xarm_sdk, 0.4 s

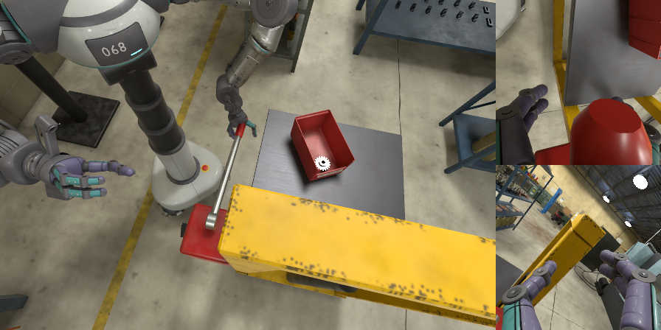R 441 -96 724, 70 71 12, 41 -54 73, 40, tips 0 -26 96, 8 25 96, -8 25 97. L 286 205 341, 35 9 -93, 63 71 30, 58, tips 0 36 96, 8 -33 96, -8 -33 97. Camera 621 -20 1022, -32 24 -92, 54 84 3
right.set_servo_cartesian([441.3, -95.9, 723.7, 80.4, -41.8, 141.8])
right.set_gripper_position(408)
right.move_thumb(0.0, -26.2, 96.3)
right.move_index(7.6, 25.3, 96.5)
right.move_middle(-7.6, 24.8, 96.8)
left.set_servo_cartesian([285.8, 204.9, 340.8, 161.9, 11.1, 135.0])
left.set_gripper_position(590)
left.move_thumb(0.0, 35.8, 96.3)
left.move_index(7.6, -33.2, 96.4)
left.move_middle(-7.6, -33.3, 96.9)

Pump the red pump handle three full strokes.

right.set_servo_cartesian([441.4, -96.5, 723.7, 80.3, -41.8, 141.8])
right.set_gripper_position(407)
right.move_thumb(0.0, -25.9, 96.2)
right.move_index(7.6, 25.6, 96.5)
right.move_middle(-7.6, 25.0, 96.9)
left.set_servo_cartesian([279.1, 210.3, 368.9, 160.8, 6.5, 134.7])
left.set_gripper_position(734)
left.move_thumb(0.0, 44.3, 96.0)
left.move_index(7.6, -42.4, 96.4)
left.move_middle(-7.6, -42.5, 96.9)
